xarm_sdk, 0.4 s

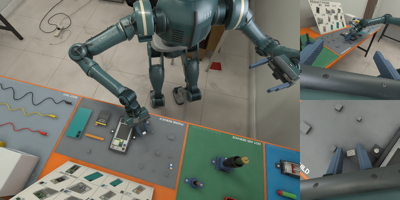R 494 -295 20, 57 21 -79, 35 -94 0, 29. L 424 201 260, 13 -98 -12, -99 -13 -3, 110. Base. Camera 701 -282 797, -44 5 -90, 17 98 -2
right.set_servo_cartesian([494.2, -294.8, 19.5, 179.7, -37.5, 20.6])
right.set_gripper_position(226)
left.set_servo_cartesian([424.4, 200.9, 259.9, -164.5, -82.8, -98.0])
left.set_gripper_position(850)
base.move(0.0, 0.0, 0.0)

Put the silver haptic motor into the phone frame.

right.set_servo_cartesian([495.0, -294.6, 17.8, 179.7, -37.6, 20.6])
right.set_gripper_position(117)
base.move(-0.2, -0.2, 0.0)
